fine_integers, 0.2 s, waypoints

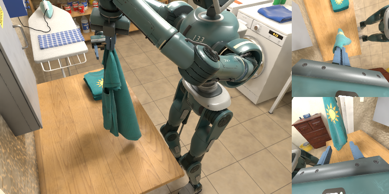R 429 -241 345, 21 93 -30, 98 -22 1, 57. L 469 49 559, 3 -28 -96, -88 45 -16, 3. Base. Camera 641 690 928, -31 -67 -68, -91 42 0
42865,-24053,34510,-16166,-12972,-11927,5675,46919,4858,55859,15334,-25709,3881,257,0,0,0

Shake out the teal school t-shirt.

43190,-23857,34387,-15748,-13178,-11708,5375,46372,4455,55948,13211,-27144,4336,477,13,-5,-1
